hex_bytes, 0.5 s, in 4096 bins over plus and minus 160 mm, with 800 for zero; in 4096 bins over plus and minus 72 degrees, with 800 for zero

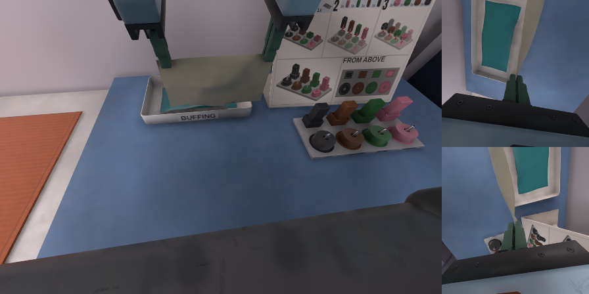R 100 167 342, -3 99 16, -12 -16 98, 2. L -111 167 318, -2 99 16, 12 17 -98, 2. Base. Camera 368, 0 84 55, 100 0 0

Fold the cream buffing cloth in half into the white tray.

A82CD19BB6967FD809FB25793259B096080880EFFF800800800
